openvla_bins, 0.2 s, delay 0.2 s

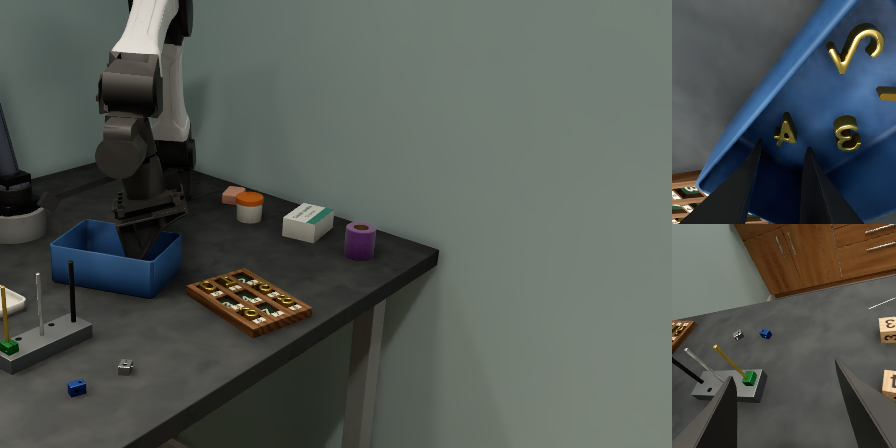R -488 71 882, 88 48 -4, -31 50 -81, 75. L -296 48 1187, 17 92 36, -23 -32 92, 32. Camera 553, 8 -92 -37

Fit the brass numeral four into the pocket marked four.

128 128 128 128 128 128 255 130 130 129 129 130 126 110
